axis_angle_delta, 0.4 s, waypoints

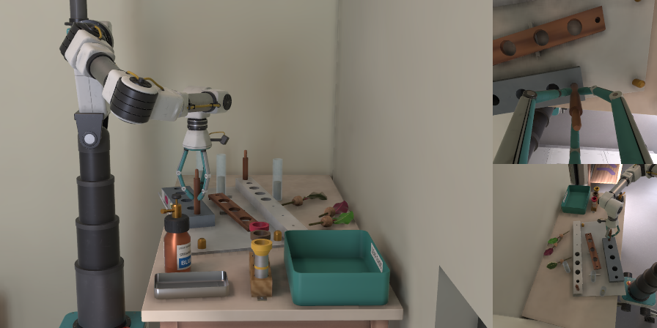R 343 -211 102, -1 -2 -100, -40 -92 2, 13, tips 0 -13 198, 11 7 199, -12 7 199. Base. Camera 442 -2296 705, 2 97 -24, 100 -2 0

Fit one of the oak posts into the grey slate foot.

position: 0.0 0.0 -0.7; gripper: 0.0; thumb: 0.0 1.1 -0.4; index: -1.7 -0.9 -0.7; middle: 1.7 -1.0 -0.7
base: 0.0 0.0 0.0
